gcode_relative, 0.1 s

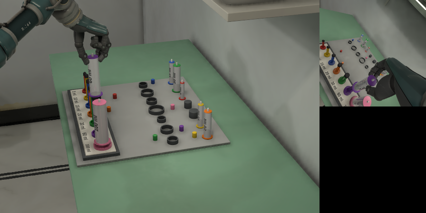R 453 -160 261, 1 0 -100, 80 60 1, 23, tips 15 29 124, 24 68 125, 6 67 125, -10 43 56, -22 41 51. Camera 590 -1510 805, 3 89 -46, 100 -4 -2

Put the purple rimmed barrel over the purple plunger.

G91 G1 X0.1 Y-0.2 Z-6.1 A0.0 B0.0 C0.0 S8.2
